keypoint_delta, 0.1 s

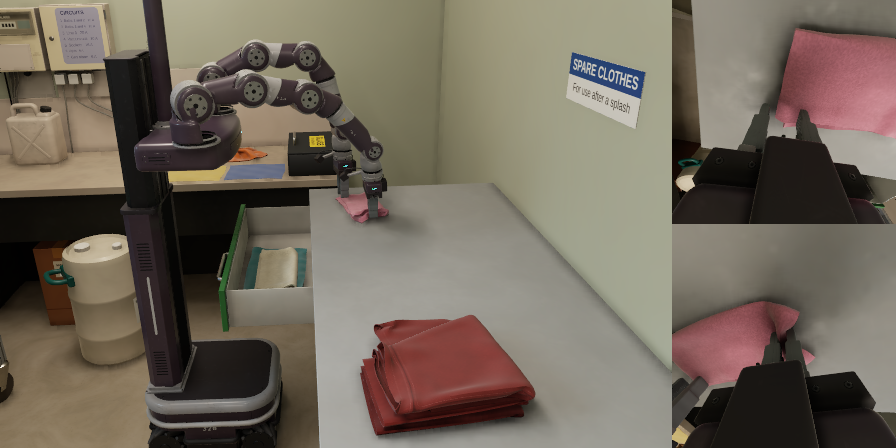R 107 712 1809, 4 99 11, 10 10 -99, 10. L 12 710 2005, 0 100 -6, 20 -6 -98, 40. Base. Camera 1534, -1 38 92, 100 2 0

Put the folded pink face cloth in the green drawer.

R500500500501501495500500504 L499500502501499501501499501 B500500500
